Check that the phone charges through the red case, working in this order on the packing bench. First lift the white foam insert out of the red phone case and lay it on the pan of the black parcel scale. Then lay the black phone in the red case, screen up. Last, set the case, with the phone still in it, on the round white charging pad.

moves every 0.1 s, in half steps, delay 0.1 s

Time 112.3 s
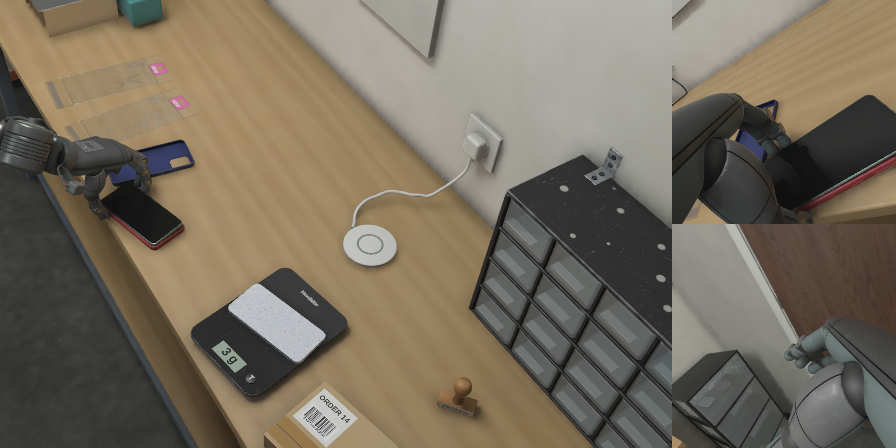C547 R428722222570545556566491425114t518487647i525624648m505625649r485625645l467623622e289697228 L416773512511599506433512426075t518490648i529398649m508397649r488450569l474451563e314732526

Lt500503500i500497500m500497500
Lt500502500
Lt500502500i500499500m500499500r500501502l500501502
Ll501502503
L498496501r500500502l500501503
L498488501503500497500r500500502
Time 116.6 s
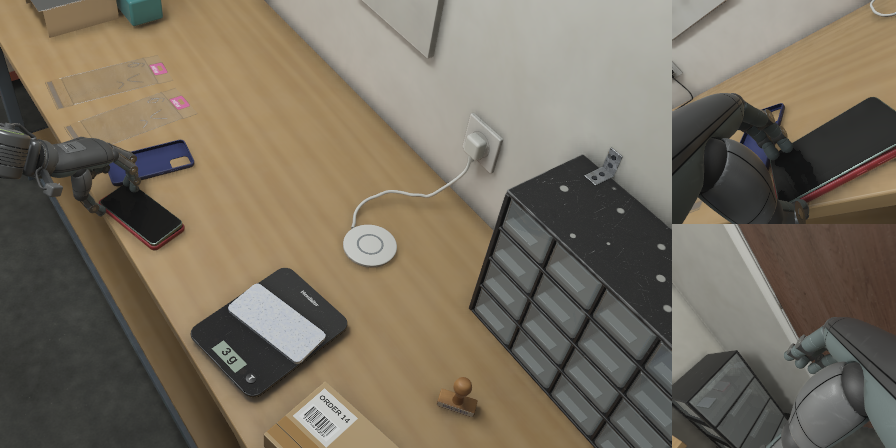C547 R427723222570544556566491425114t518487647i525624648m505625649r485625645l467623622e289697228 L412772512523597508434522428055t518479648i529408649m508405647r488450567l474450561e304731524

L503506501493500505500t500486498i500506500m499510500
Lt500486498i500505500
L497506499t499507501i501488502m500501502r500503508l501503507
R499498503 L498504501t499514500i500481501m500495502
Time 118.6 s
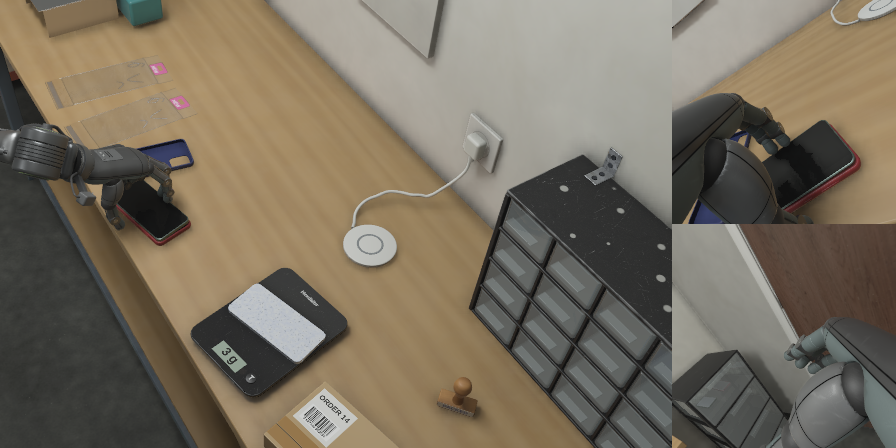C547 R428723222570545556566491425114t518487647i525624648m505625649r485625645l467623622e289697228 L427770503513599506425514435081t517494648i528396649m508395649r488452579l475453571e323738520

hold
hold
L500498504501502497500
L499498509503504497500
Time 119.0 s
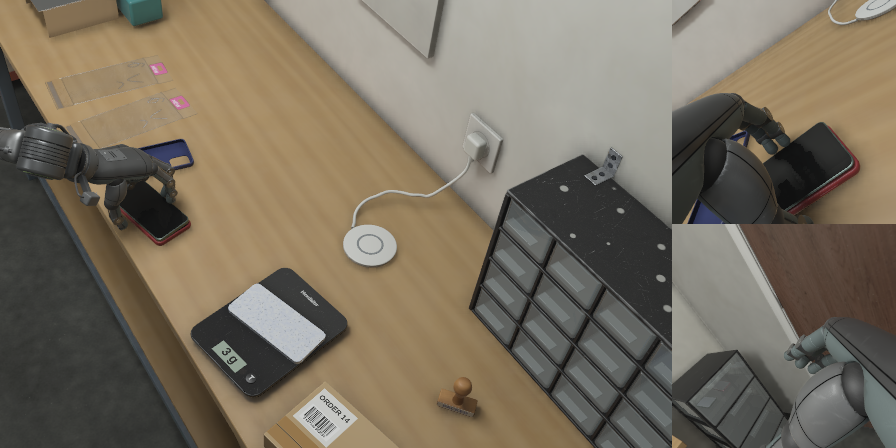C547 R428723222570545556566491425114t518487647i525624648m505625649r485625645l467623622e289697228 L428770503512599506425513435081t517494648i528396649m508395649r488452579l475453571e324738520

L504500514503506497500
L504502516501508497500
L505504511
L503506507
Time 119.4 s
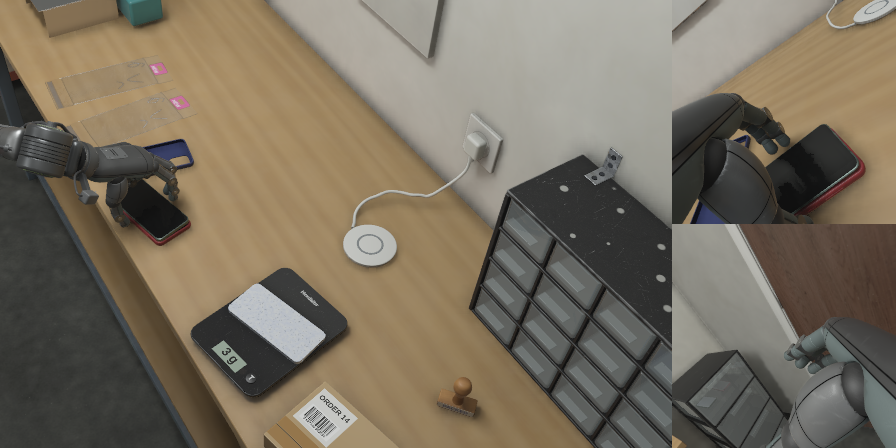C547 R428723222570545556566491425114t518487647i525624648m505625649r485625645l467623622e289697228 L429770505514599507423515438081t517494648i528396649m508395649r488452579l475453571e323736522

L500508504498502501500
L499508503
hold
hold
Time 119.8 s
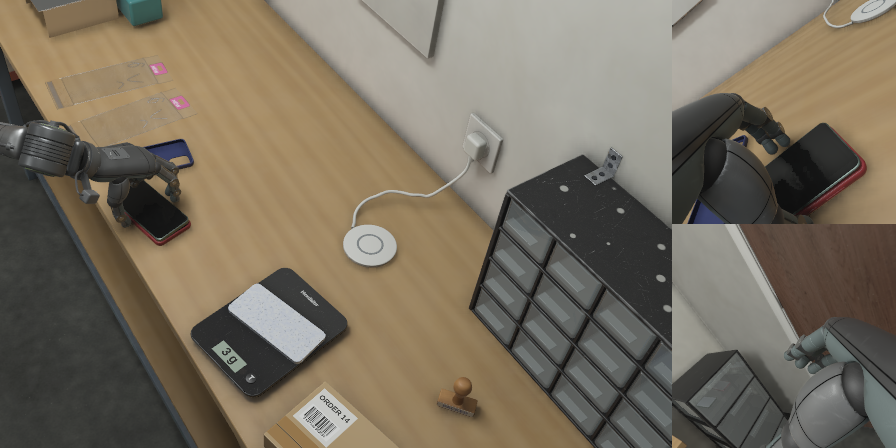C547 R428723222570545556566491425114t518487647i525624648m505625649r485625645l467623622e289697228 L429772506514599506422515439081t517494648i528396649m508395649r488452579l475453571e323735523

hold
Lt500495500i500505500m500504500
Lt500494500i500507500m500505500
Lt500494500m500505500
Lt500499500i500501500m500501500
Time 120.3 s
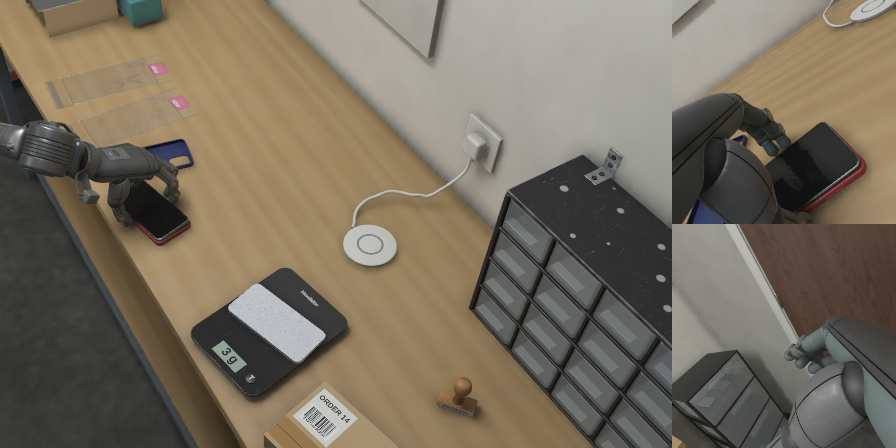C547 R428723222570545556566491425114t518487647i525624648m505625649r485625645l467623622e289697228 L429772506514599506422515439074t517491648i528399649m507399649r488452579l475453571e323736523

Lt501495501i500503501m500501500r500500499l500500499
Lt501491500i500505500m500502499r500500496l500500497
Lt501488500i499507500m500504500l501500497
Lm500504500r500500496l501499497
Lt501489500i499508500m500504500r500500497l501499497
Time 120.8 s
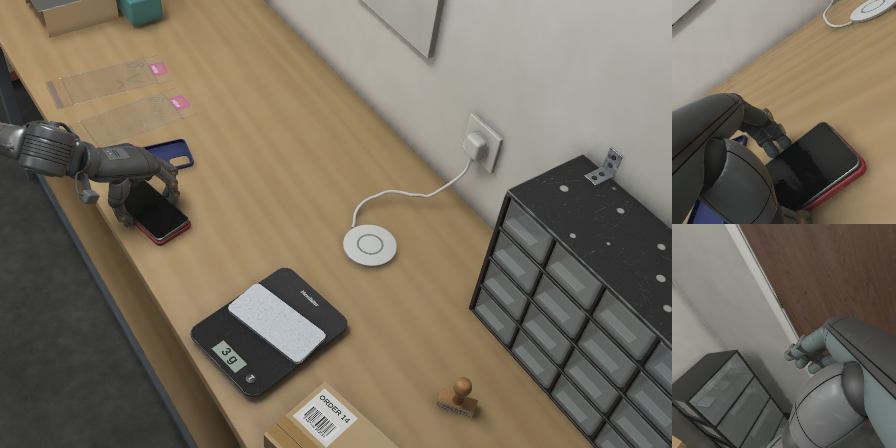C547 R428723222570545556566491425114t518487647i525624648m505625649r485625645l467623622e289697228 L429772506514599506422515439071t518489648i528399649m507401649r488452575l475453568e323736523

Lt501489499r500500497l500500497
Lr500500497l500500497
Lr500499497l500500497
Lt500493500i500505500m500502500r500499497l500499498
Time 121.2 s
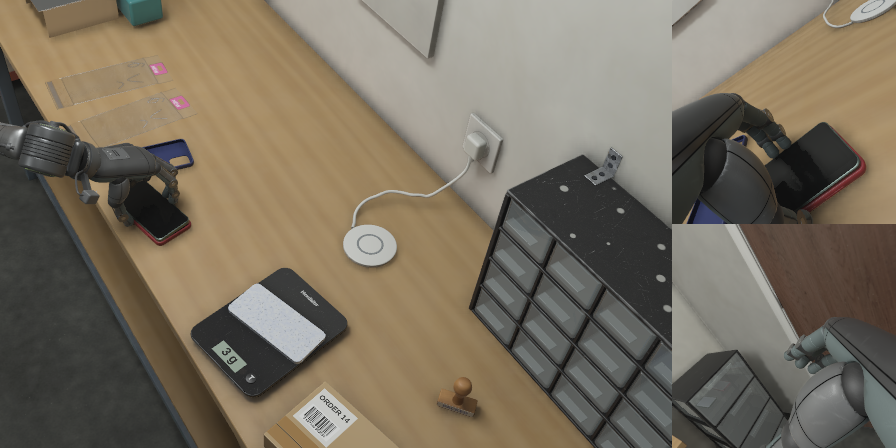C547 R428723222570545556566491425114t518487647i525624648m505625649r485625645l467623622e289697228 L429772506514599506422515439071t518489648i528400649m507401649r489452571l475453564e323736523

Lr499498499l500499499
Lr499499500l500499500
L498500501r500500501l500500501
Lr500500501
hold
Ll501500501
hold
hold
Lt501493500
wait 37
L499500503499500503500
L499502503497500503500
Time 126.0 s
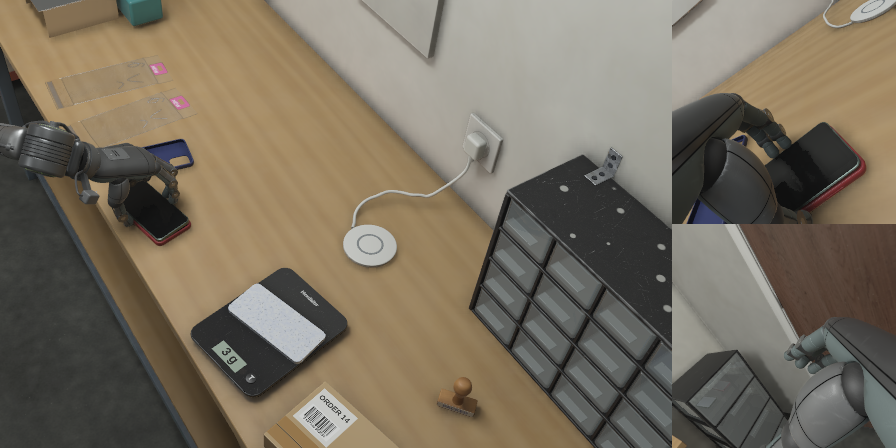C547 R428723222570545556566491425114t518487647i525624648m505625649r485625645l467623622e289697228 L429772506514599506422515439072t518489648i528399649m507401649r488450571l475452564e323736523

L499502503497500503500
L499502503497500503500i499505500
L499502503497500503500
L499504503496500506500
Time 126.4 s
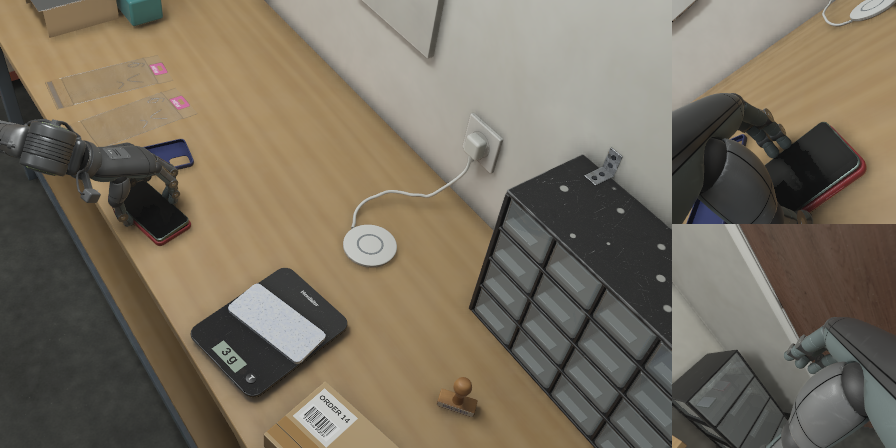C547 R428723222570545556566491425114t518487647i525624648m505625649r485625645l467623622e289697228 L429772506513599505422513439072t518489648i528400649m508401649r488450571l475452564e324735524

L499504503
L499504503496500506500
hold
hold
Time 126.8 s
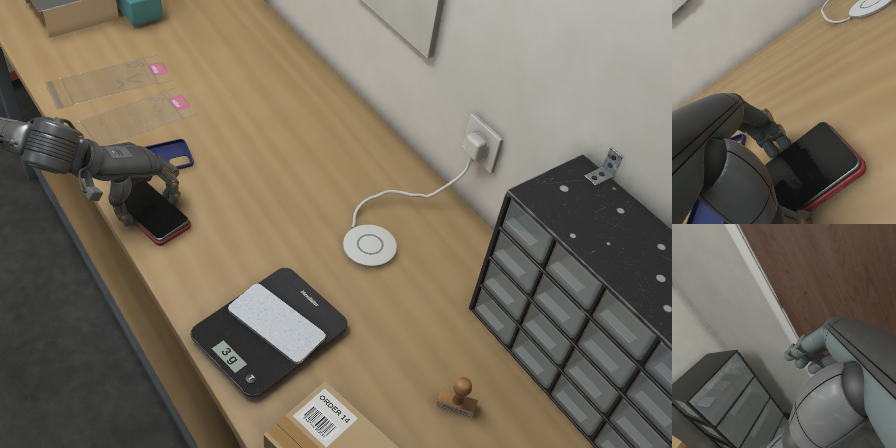C547 R428723222570545556566491425114t518487647i525624648m505625649r485625645l467623622e289697228 L429772506511599504422511439072t518489648i528399649m507401649r488450571l475452564e325734525

hold
hold
hold
hold
hold
hold
Lt500493500m500502500
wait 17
Li500505500
hold
hold
L496506502500500500500
L496508502501500497500
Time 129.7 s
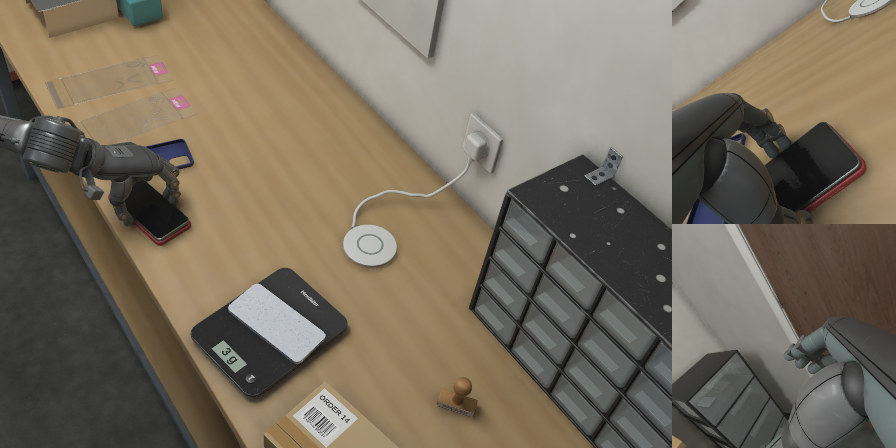C547 R428723222570545556566491425114t518487647i525624648m505625649r485625645l467623622e289697228 L429772506510599503422510439072t517489648i528400649m508401649r488450571l475452564e325734525

hold
L496510502
L498510501500500500500
hold
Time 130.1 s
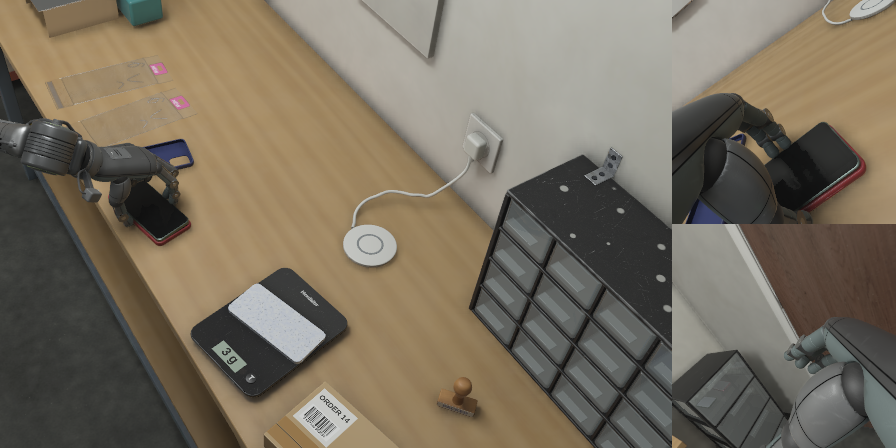C547 R427723222570545556566491425114t518487647i525624648m505625649r485625645l467623622e289697228 L429772506512599505422513439072t517489648i528399649m508401649r488450571l475452564e324735524

L499510503
L499512503t501492500i500506500
Lt501491500
Lm500503500r500500499l500500499
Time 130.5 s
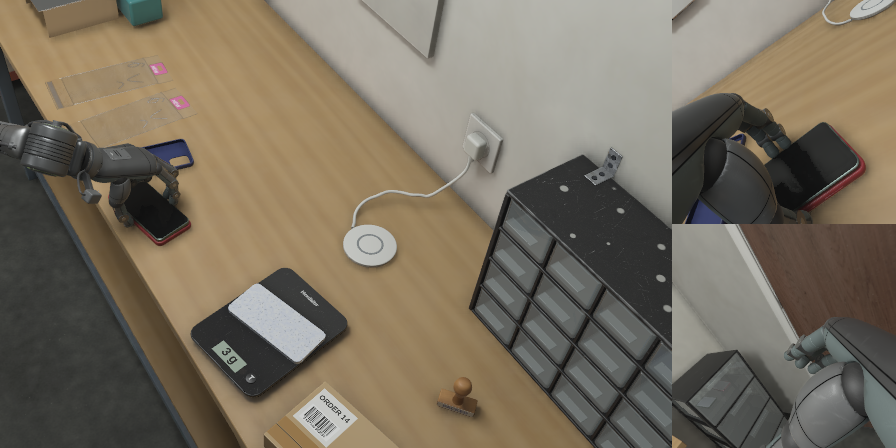C547 R427723222570544556566491425114t518487647i525624648m505625649r485625645l467623622e289697228 L429772506513599505422513439072t517489648i528399649m507400649r488450571l475452564e324735523

Li500507500r500499498l500499498
hold
hold
Lr500500499
L497510503
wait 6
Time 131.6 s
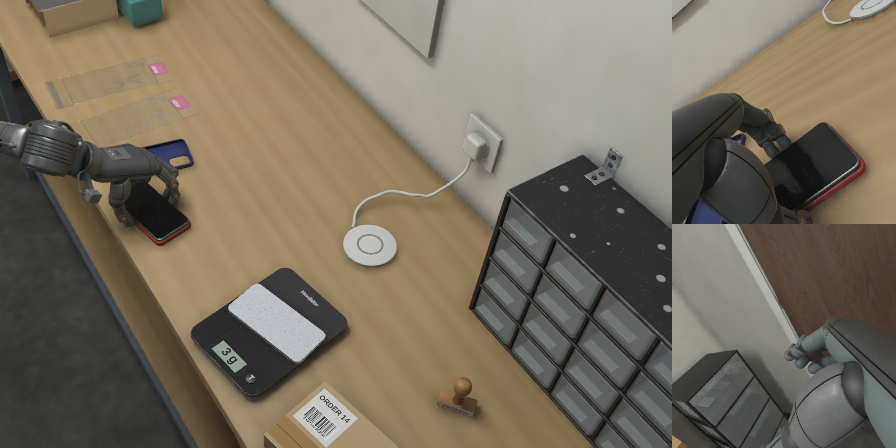C547 R427723222570545556566491425114t518487647i525624648m505625649r485625645l467623622e289697228 L429772506513599505422513439072t517489648i528399649m507400649r488450568l474451562e324735524

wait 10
Lt502491500
hold
hold
hold
hold
hold
hold
hold
L499510503499500503500
hold
L499512503497500503500
hold
L499510503497500503500
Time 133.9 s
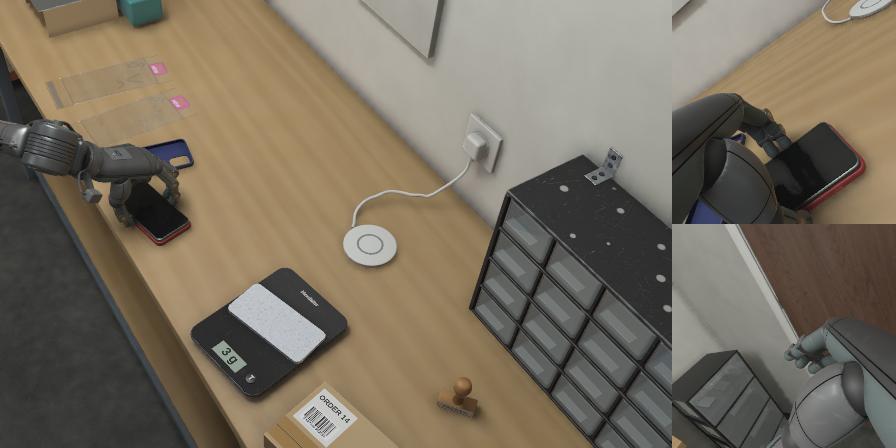C547 R427723222570545556566491425114t518487647i525624648m505625649r485625645l467623622e289697228 L429772506512599504422512439072t518489648i528399649m507400649r488450568l474451562e324735524

hold
hold
Lt501490500i499507500
hold
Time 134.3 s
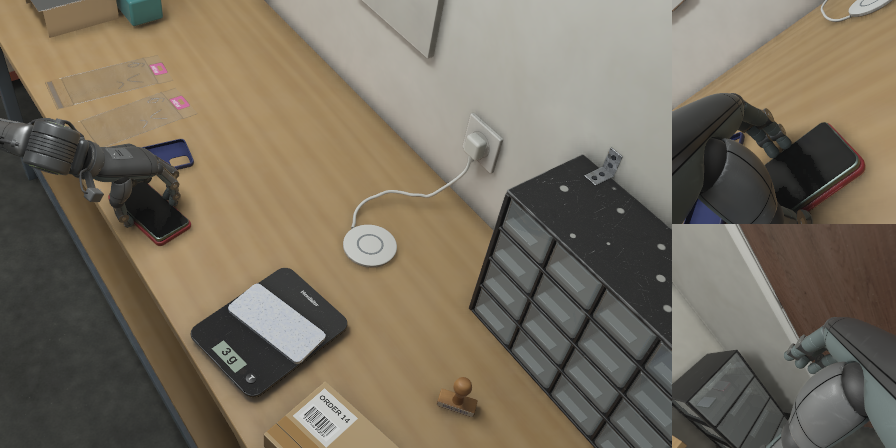C547 R427723222570545556566491425114t518487647i525624648m505625649r485625645l467623622e290697228 L429773505511599503422511439071t517489648i528400649m507401649r488450568l474451562e325735524

Ll500500499
Lr500499499
L497504503
Lt501495500i500503500m500502500
Lt500501500i500501500m500501500r500501501l500500501
L499504503i500499500m500499500
Lt500501500
Li500499500m500498500
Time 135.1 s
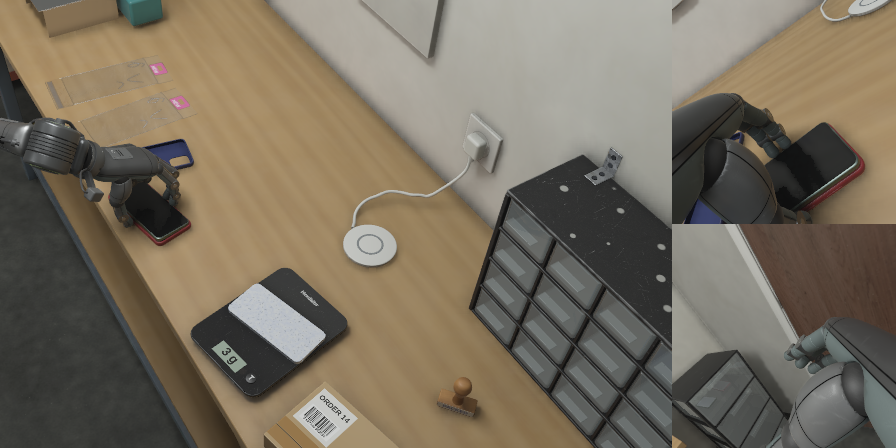C547 R428723222570545556566491425114t518487647i525624648m505625649r485625645l467623622e289697228 L429773505511599503422510439073t517490648i528399649m507400649r488450569l474451562e325735525

Lt500501500i500498500m500498500
Lt500505500i500495500m500495500
Lm500495500
L497502503t500506500i500498500m500498500
Lt500506500i500501500
